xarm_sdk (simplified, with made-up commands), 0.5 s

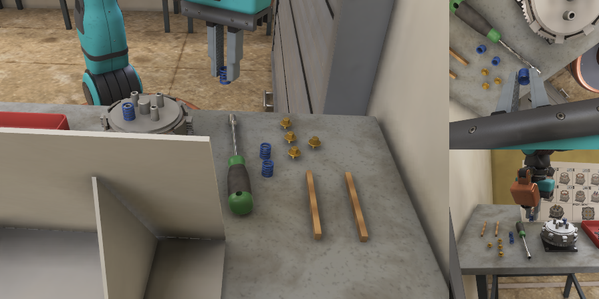R 538 300 132, 0 0 -100, -57 -82 0, 16. Camera 1064 285 391, -79 2 -61, 3 100 0
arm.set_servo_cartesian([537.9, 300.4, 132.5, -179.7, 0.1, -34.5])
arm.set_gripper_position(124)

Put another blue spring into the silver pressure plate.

arm.set_servo_cartesian([543.5, 203.9, 122.7, -179.9, -0.2, -34.5])
arm.set_gripper_position(0)
